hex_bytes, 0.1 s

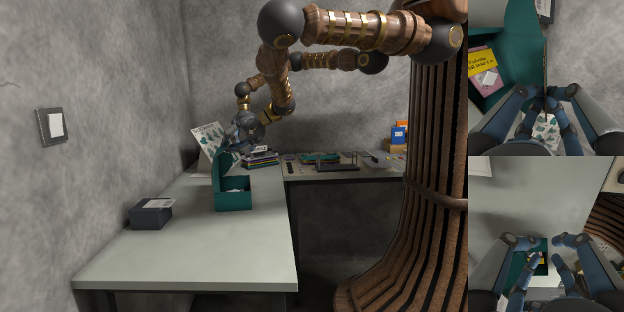R 41 262 1374, -1 97 -26, 67 -19 -72, 39, tips 0 -29 179, 29 0 179, 0 29 179, -30 0 179. L -49 204 1148, -81 53 25, -54 -52 -66, 3, tips 0 11 177, 11 -1 177, 0 -11 177, -11 1 177. Base. Camera 1236, -2 21 98, 100 8 0

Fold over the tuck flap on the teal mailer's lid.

800800800800800800CBB8008008008008008008008008008008008008317CA7E9755741825FFF800800800800800800800800800800800800800800800
